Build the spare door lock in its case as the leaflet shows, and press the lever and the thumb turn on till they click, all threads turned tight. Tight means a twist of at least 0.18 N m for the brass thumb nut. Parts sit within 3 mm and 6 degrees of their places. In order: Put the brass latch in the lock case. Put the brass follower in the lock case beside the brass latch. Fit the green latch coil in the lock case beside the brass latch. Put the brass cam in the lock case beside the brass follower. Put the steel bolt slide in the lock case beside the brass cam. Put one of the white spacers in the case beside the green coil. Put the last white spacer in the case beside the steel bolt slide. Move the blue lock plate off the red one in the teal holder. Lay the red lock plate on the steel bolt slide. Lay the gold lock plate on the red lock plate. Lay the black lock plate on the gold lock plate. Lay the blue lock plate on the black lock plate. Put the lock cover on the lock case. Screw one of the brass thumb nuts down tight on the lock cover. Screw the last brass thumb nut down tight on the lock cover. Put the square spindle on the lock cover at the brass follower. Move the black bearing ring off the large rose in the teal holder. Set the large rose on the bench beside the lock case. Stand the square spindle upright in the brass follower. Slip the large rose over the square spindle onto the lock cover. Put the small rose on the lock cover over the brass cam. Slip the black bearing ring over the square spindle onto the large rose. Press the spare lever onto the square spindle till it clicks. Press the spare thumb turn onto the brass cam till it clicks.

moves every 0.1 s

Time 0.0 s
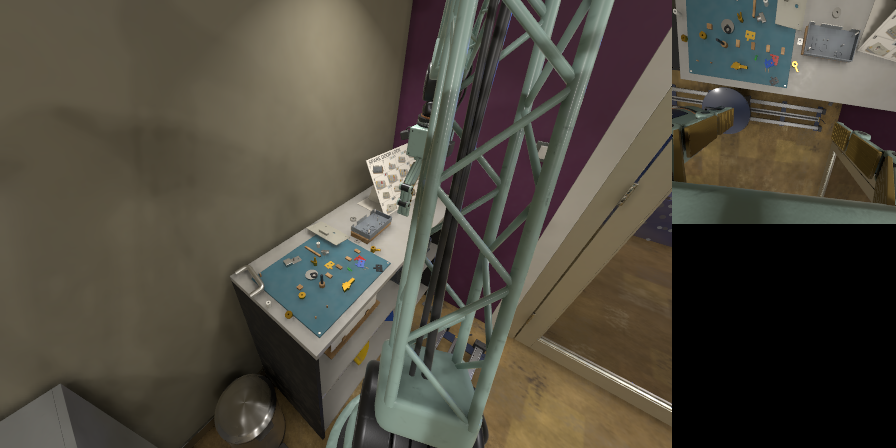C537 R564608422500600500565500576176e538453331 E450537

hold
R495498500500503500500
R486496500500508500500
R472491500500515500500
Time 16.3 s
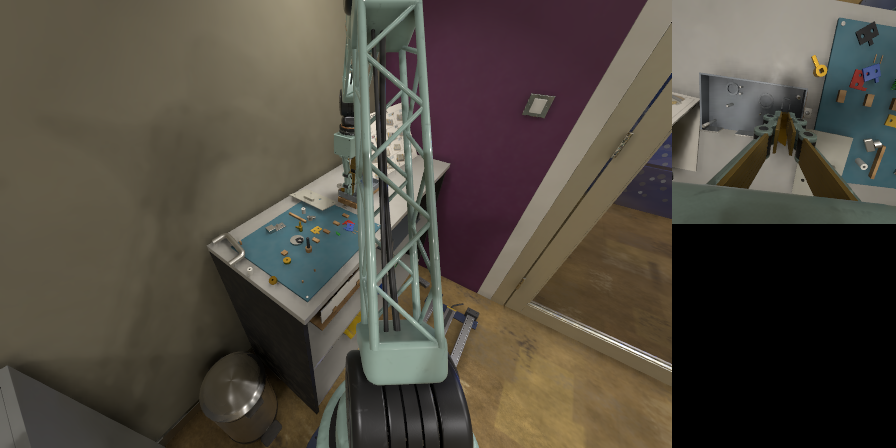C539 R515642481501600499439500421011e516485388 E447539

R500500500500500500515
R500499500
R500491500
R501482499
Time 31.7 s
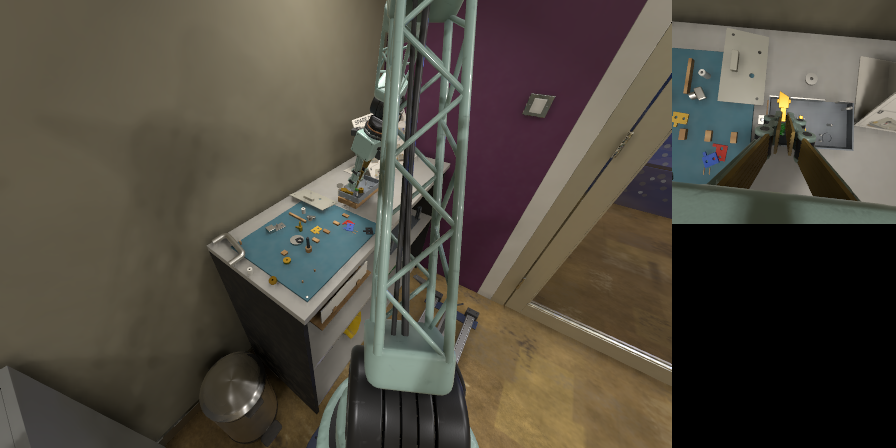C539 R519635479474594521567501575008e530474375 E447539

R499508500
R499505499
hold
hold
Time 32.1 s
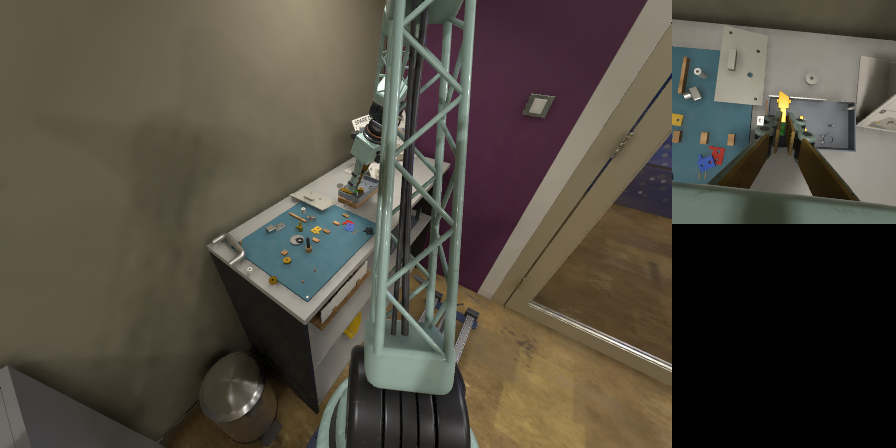C539 R518637479475594523567500574008e530475375 E447539

hold
R500500500
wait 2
R500501500
R500502500
R500504501
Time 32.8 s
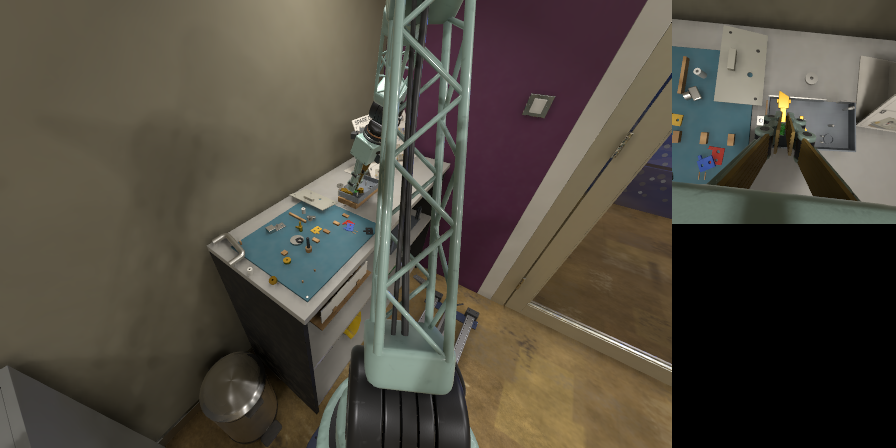C539 R518637479475594523567500574008e530475376 E447539

R500505500
R500506500
R500505500
hold
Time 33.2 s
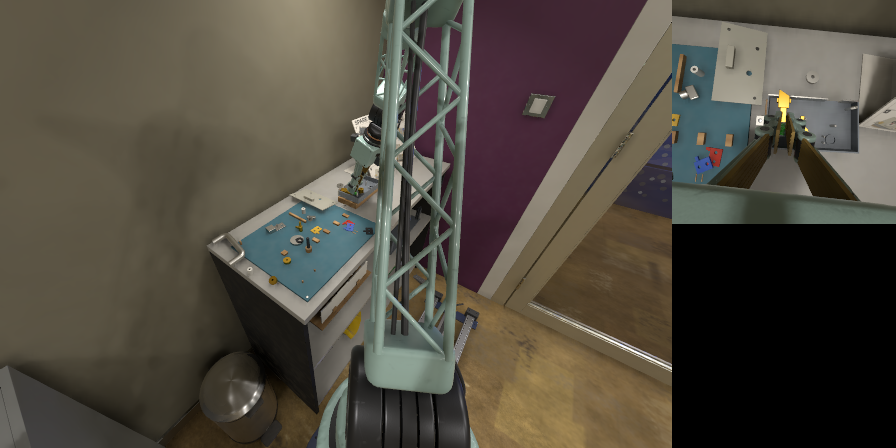C539 R518640479475594523567500574008e531476377 E447539

R500501500
hold
hold
R500500500500500500512
R500498500
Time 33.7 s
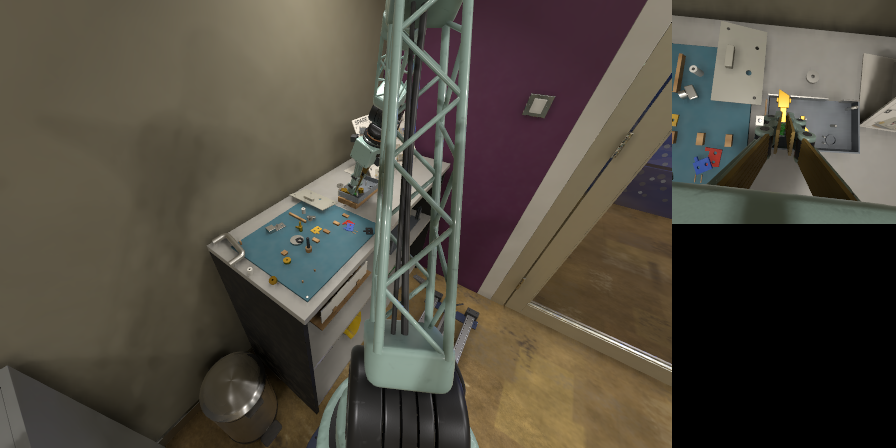C539 R518640479475594523567500574008e530476377 E447539

R503491498
R504483495500501500500
R499478488499507499500
R490479482497514498500
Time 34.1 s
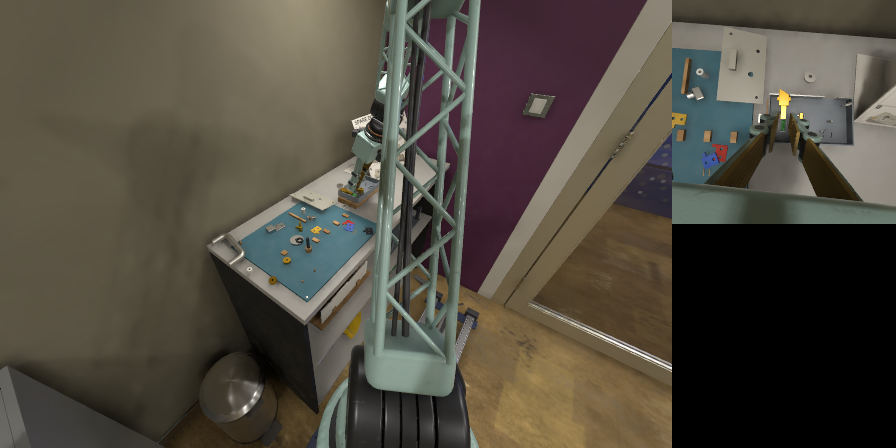C539 R519634476476594524570500571021e530472372 E447539

R482482479496517497500
R479488478496518496500
R477491477496519497500
R476493477495519497500
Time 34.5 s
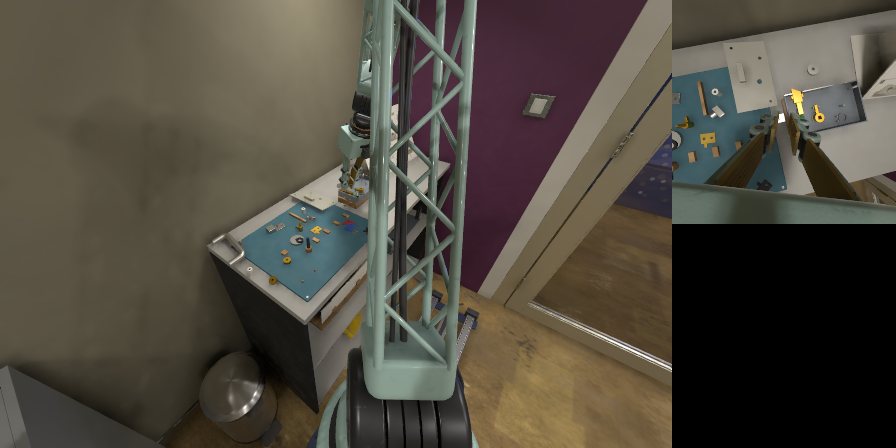C539 R511627467486596525587500549021e521464361 E447539

R476495478494518498500
R475496479494518498500
R475496477494520499500
R473497476494521499500
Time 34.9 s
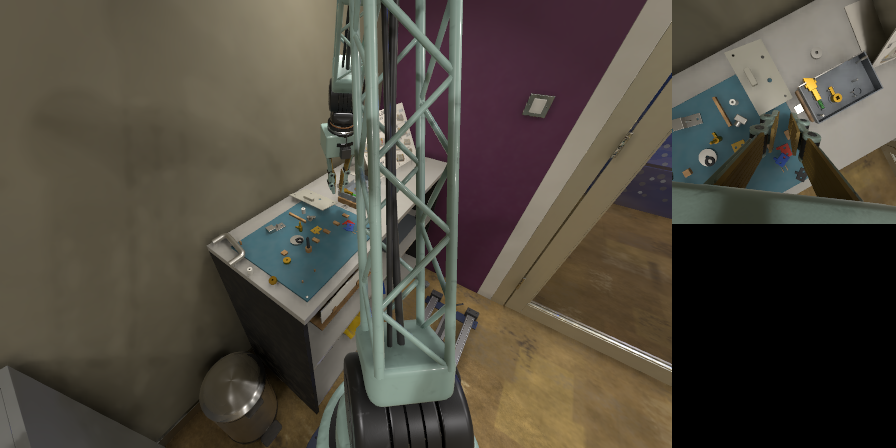C539 R500625457496598520597500522021e512461355 E447539

R472498475494522500500
R469499473493524501500
R465501471492527501500
R462502468491528502500
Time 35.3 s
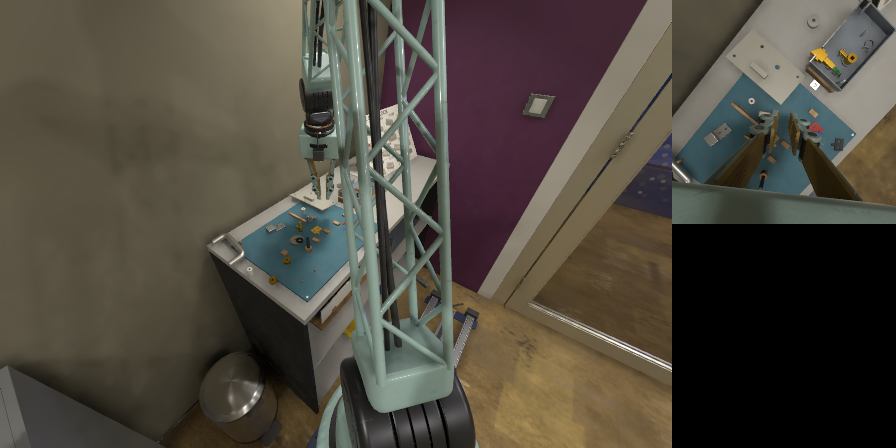C539 R486625445502599512599500486021e503460351 E447539

R461505467491528503500
R465509470493525503500
R470513476494520503500
R482514486495513503500
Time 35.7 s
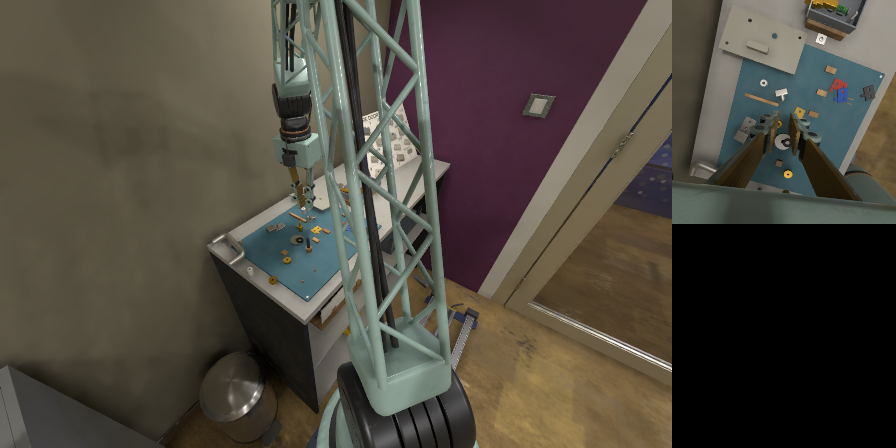C539 R471628433503600503587499451021e495461351 E447539

R493515495497506503500
R499511499498502503500
R500506500
R500503500
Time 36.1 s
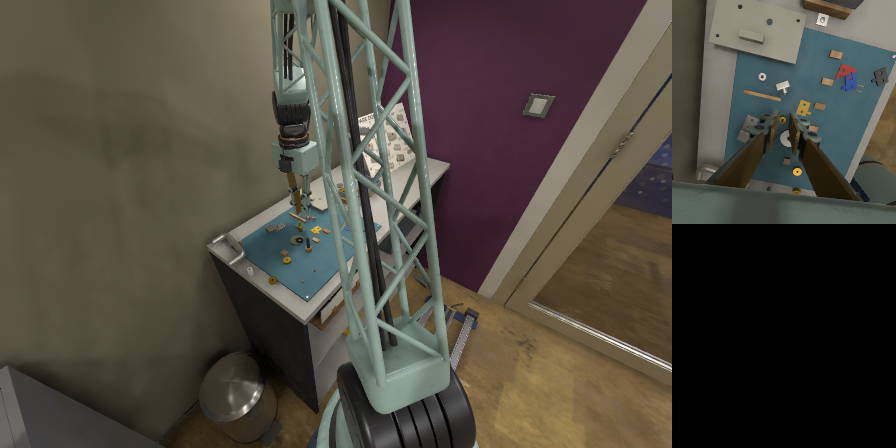C539 R469633432500600500584500446021e494463354 E447539

hold
hold
hold
hold
R499506498500500500505
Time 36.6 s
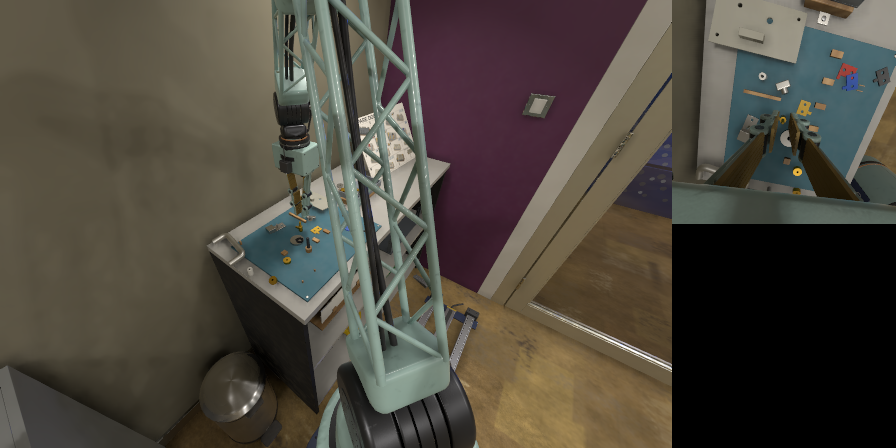C539 R469633432500600500584500446021e494463354 E447539

R497513496500499500500
R496518495
R496519495500499500500
R498518496500499500500
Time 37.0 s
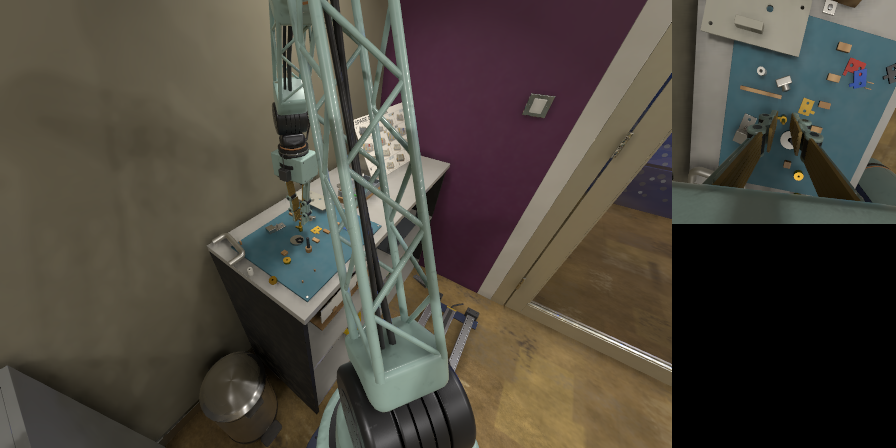C539 R468639430500600500585500447026e492465358 E447539

R499516499
R500510500
R500506500
R500503500
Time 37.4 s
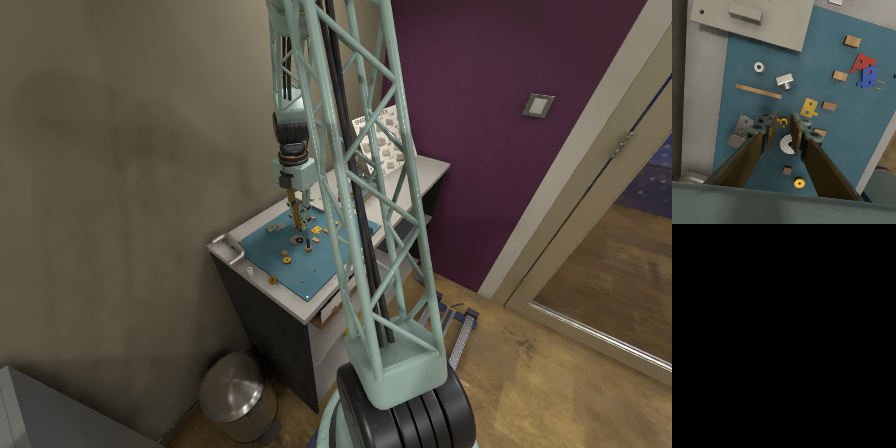C539 R467645429500600500585500448026e491467361 E447539

R500502500
R500501500
hold
hold
R500500500500500500484
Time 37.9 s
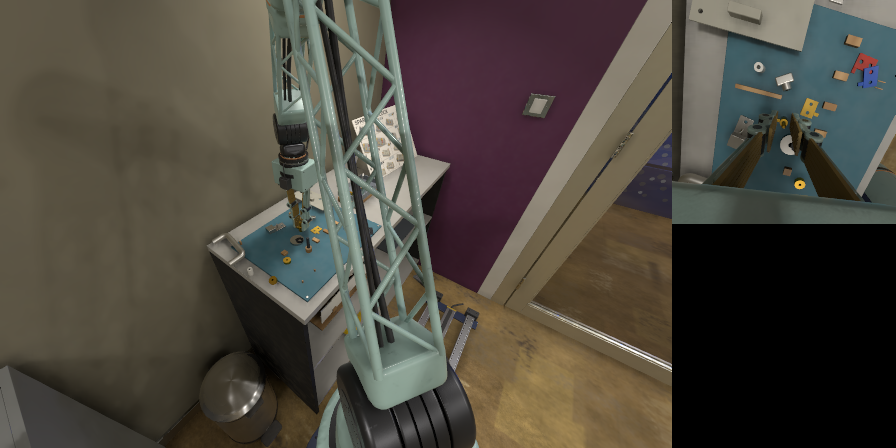C539 R467646429500600500585500447026e491467361 E447539

hold
hold
hold
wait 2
R500500499500500500494
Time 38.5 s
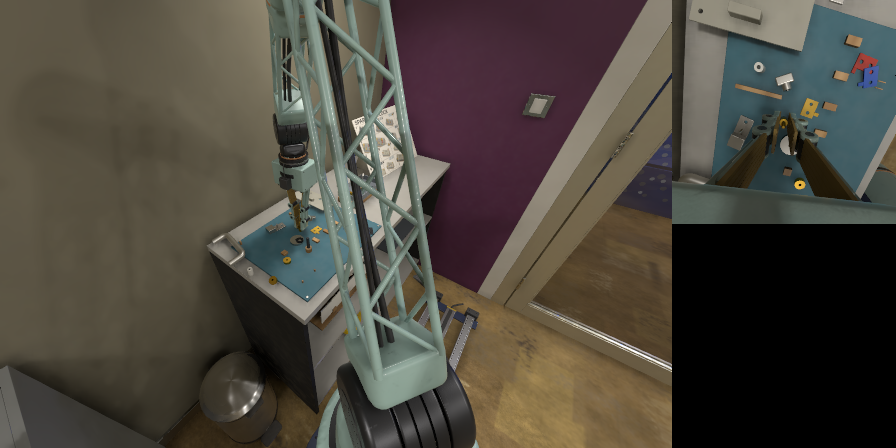C539 R467646429500600500585500447014e491467361 E447539

hold
R500500500
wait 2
R500492500500499500500
R502483502500497500500
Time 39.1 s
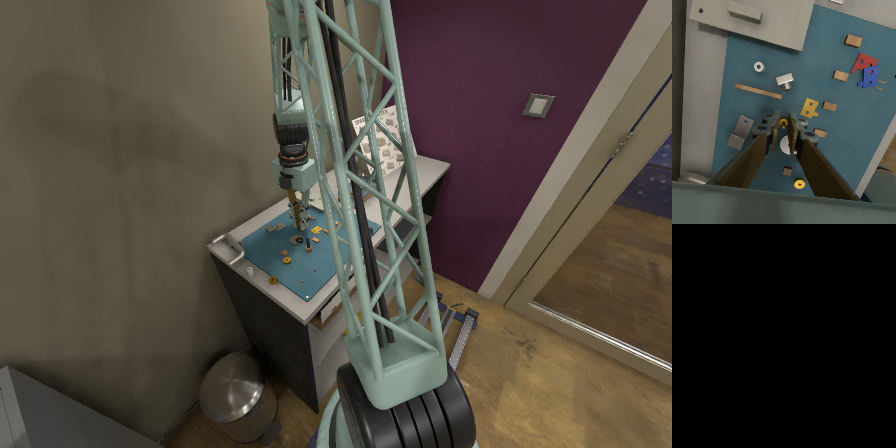C539 R467645429500600500585500448014e491467360 E447539

R510476509500493500500
R519475518500487500500
R531477529500481500500
R540480538500478500500
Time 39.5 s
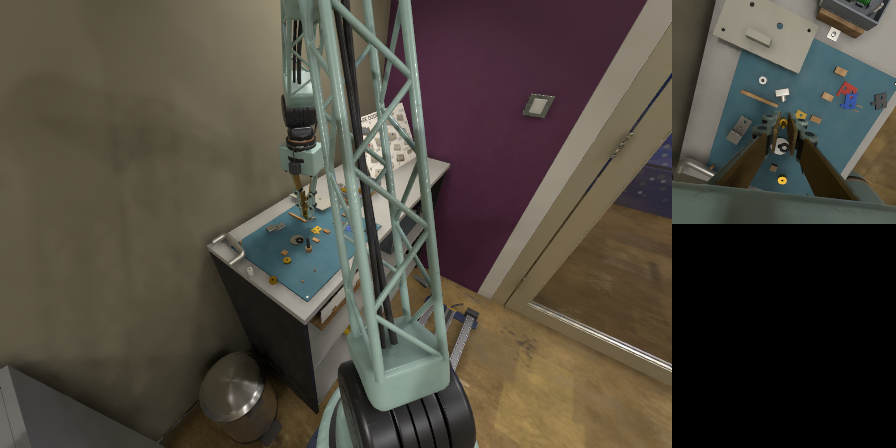C539 R475634437499600500594501465014e497464358 E447539

R545485543500475499500
R546489544501474499500
R546492544502474498500
R547494544502473498500
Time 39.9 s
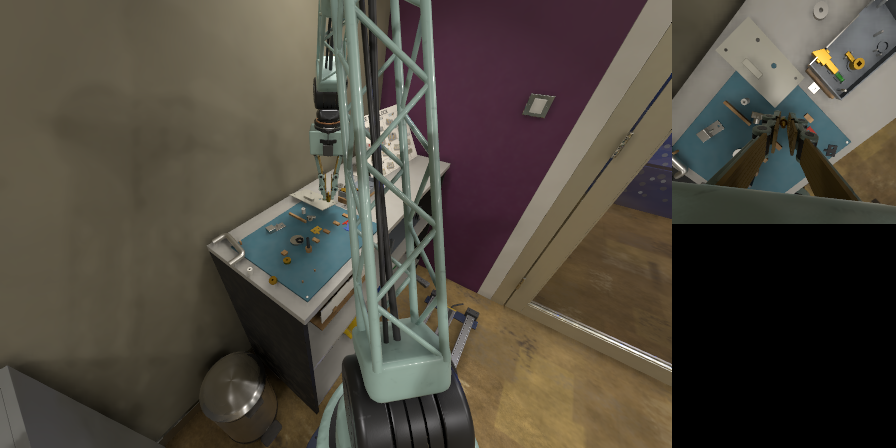C539 R495628455498600499600502503014e508468366 E447539

R546497544502472498500
R547499545502473499500
R547500545502473499500
R547502545502473498500
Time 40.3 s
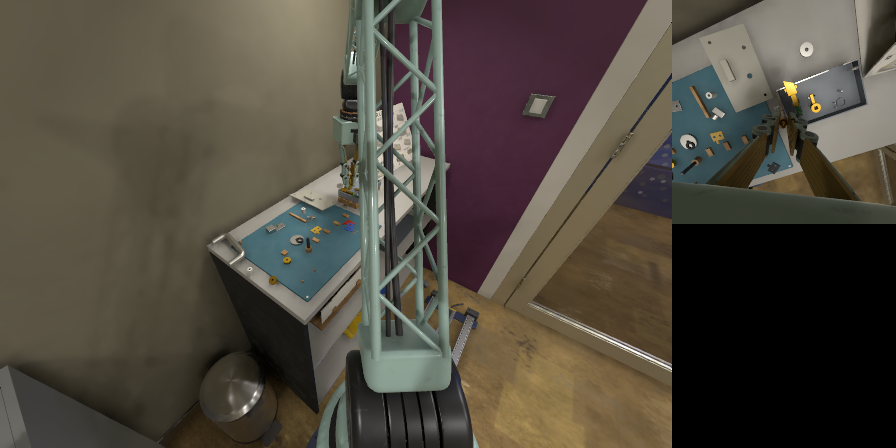C539 R516627474498600498590502544014e518476378 E447539

R546506544502475498500
R545509543502476498500
R538513537502479499500
R529516527503485499500
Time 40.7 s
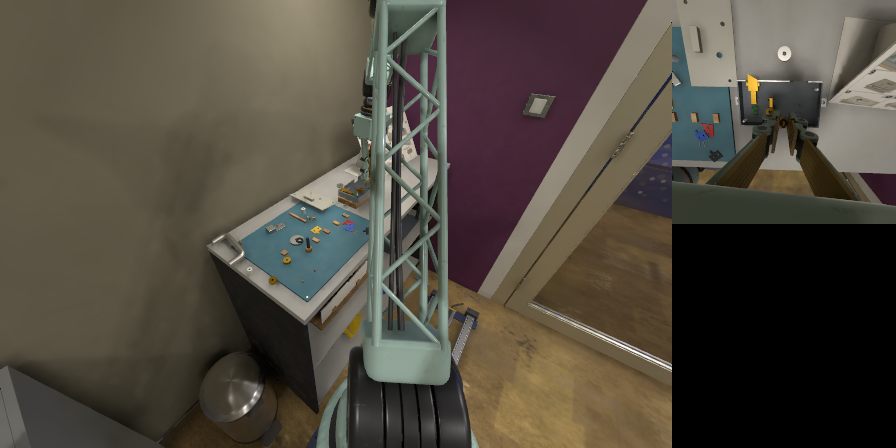C539 R535630491498600498568503573014e528488390 E447539

R516516515503491498500
R506514506502496498500
R500510502
R499507500
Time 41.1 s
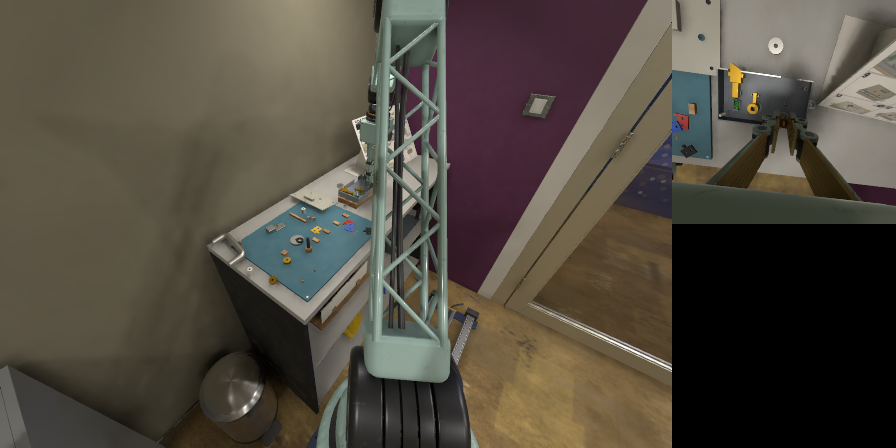C539 R539636496500600500562500579014e530492394 E447539

R499503500501500500500
hold
hold
hold
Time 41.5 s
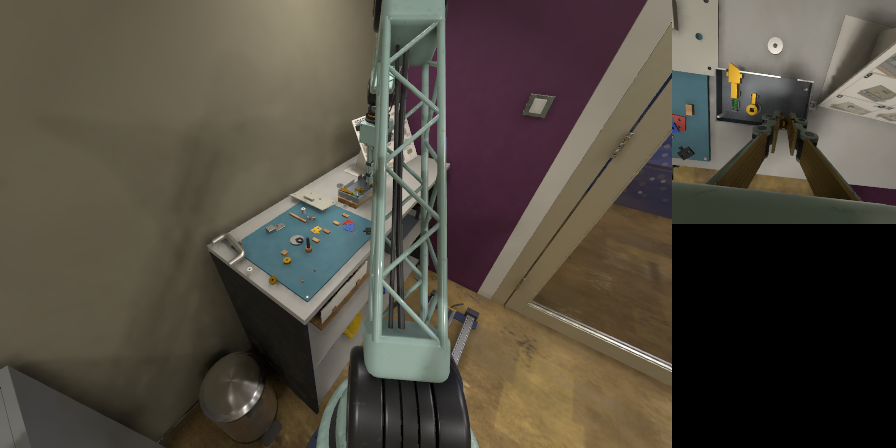C539 R539636496500600500562500579014e530492394 E447539

hold
hold
R500502500499500500500
R500504500
R500506500
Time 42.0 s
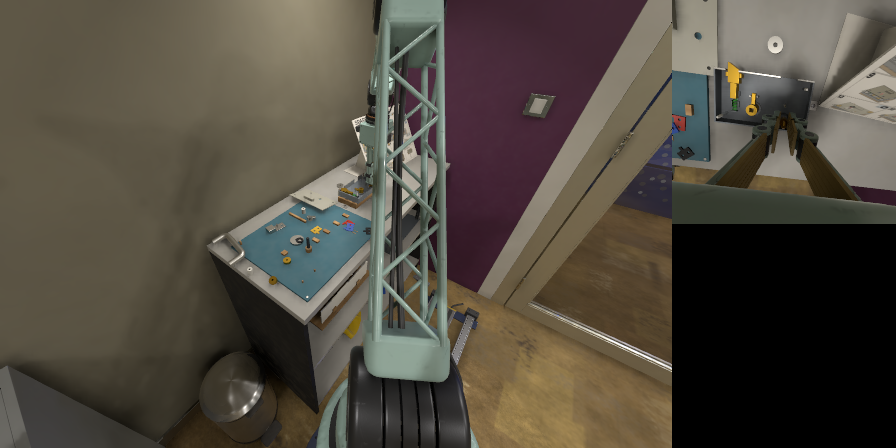C539 R539638496500600499562500579014e530492395 E447539

R500505499
R500505500
R500505500
R500504500
